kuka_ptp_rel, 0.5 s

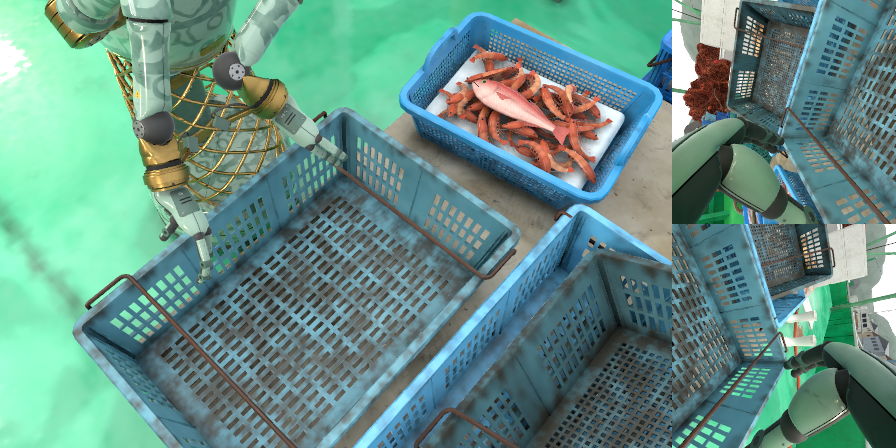R joints 138 -15 -25 120 -14 19 5, 425 -311 610, 0 -48 -88, 100 1 0, 81, tips 13 -10 103, 18 89 104, 3 90 105. L joints 108 -16 66 75 75 92 -100, 423 -21 609, -1 48 -88, -100 -1 0, 81, tips 13 10 103, 18 -89 104, 3 -90 105. Torso joints 345. Camera 897 -436 1409, -37 35 -86, 72 70 -3

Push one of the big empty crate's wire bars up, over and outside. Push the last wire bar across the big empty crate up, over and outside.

R: PTP_REL {A1 -0.25, A2 -0.15, A3 -0.01, A4 -0.05, A5 0.10, A6 0.13, A7 0.13}
L: PTP_REL {A1 -0.18, A2 -0.17, A3 -0.06, A4 -0.33, A5 -0.09, A6 -0.07, A7 -0.10}
SET_torso({t1 -45.8})
